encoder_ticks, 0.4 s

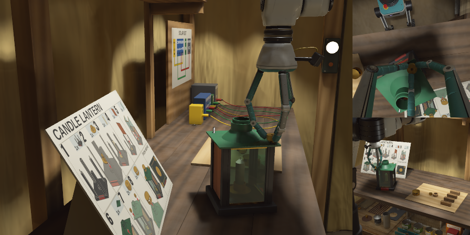R joints 92 9 -109 105 87 -72 47, 469 113 185, 0 0 -100, 65 76 0, 18, tips 0 -14 199, 15 8 199, -14 8 198. Torso joints 498. Camera 513 933 402, 21 -95 -22, -98 -21 0
3094,2148,811,3244,3035,1229,2584,18,0,-14,199,15,8,199,-14,8,198,498

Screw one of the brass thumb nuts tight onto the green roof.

3092,2148,817,3247,3032,1224,3235,4,1,2,193,-8,-4,189,7,-4,189,495
